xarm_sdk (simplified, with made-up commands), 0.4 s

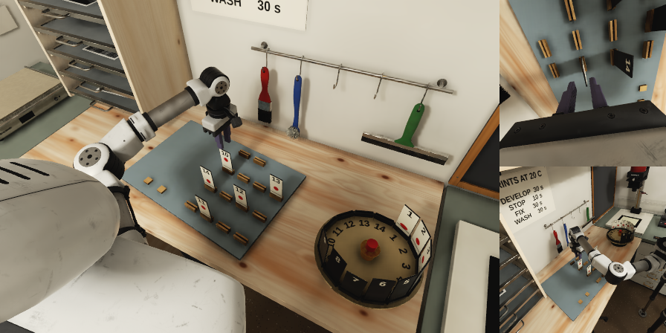R 782 86 157, 1 0 -100, -95 31 0, 26. Base. Camera 119 -261 844, 63 25 -74, 31 -95 -5
arm.set_servo_cartesian([782.3, 85.6, 157.3, -179.7, 0.3, -108.2])
arm.set_gripper_position(199)
base.move(0.0, 0.0, 0.0)

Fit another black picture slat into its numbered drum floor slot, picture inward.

arm.set_servo_cartesian([782.7, 85.9, 149.1, -179.7, 0.3, -108.2])
base.move(-0.2, 0.0, 0.0)
